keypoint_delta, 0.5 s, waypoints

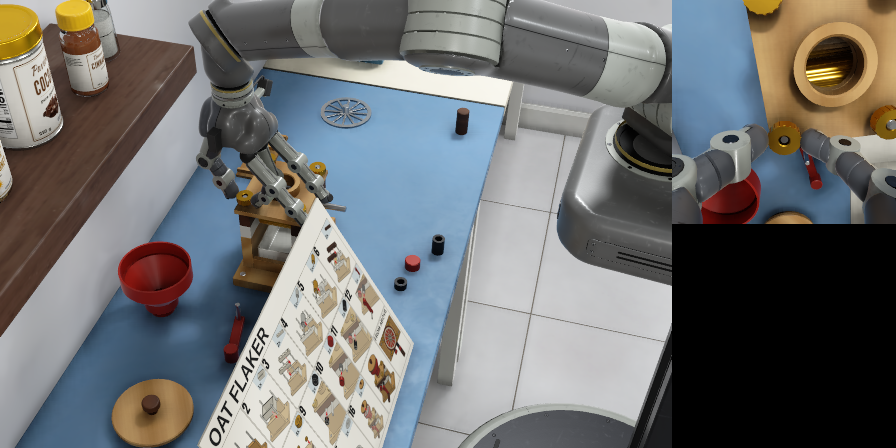R -148 926 1094, 2 100 -1, 89 -2 -46, 24, tips 0 -25 175, 30 126 156, 0 23 178, -30 126 156. Base. Camera 1098, 0 67 74, 100 1 0

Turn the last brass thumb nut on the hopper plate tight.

R500498499492499492509499512t500499500m500501500r500501500 B500500500
